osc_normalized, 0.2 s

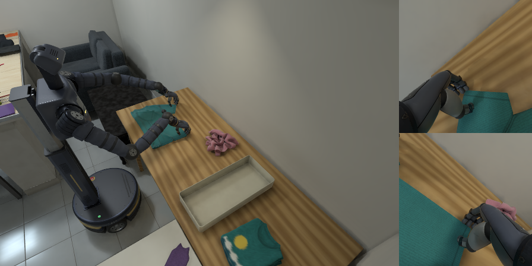R 669 -181 826, 0 0 -100, 100 8 0, 31, tips 15 24 124, 21 70 125, 4 70 125, -12 71 122, -27 73 109. L 742 160 825, 0 0 -100, -100 -8 0, 32, tips 15 -23 125, 21 -70 126, 4 -70 126, -13 -71 122, -28 -73 109. Base. Camera 265 -1228 1896, 33 64 -69, 89 -46 0

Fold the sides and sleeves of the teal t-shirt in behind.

[0.001, -0.001, -0.040, 0.000, 0.000, 0.000, 0.35, 0.000, 0.000, 0.000, 0.000, 0.000, 0.000, 0.000, 0.000, 0.000, 0.000, 0.000, 0.000, 0.000, 0.000, 0.000, 0.000, 0.000, -0.042, 0.000, 0.000, 0.000, 0.34, 0.000, 0.000, 0.000, 0.000, 0.000, 0.000, 0.000, 0.000, 0.000, 0.000, 0.000, 0.000, 0.000, 0.000, 0.000, 0.000, 0.000, 0.000]
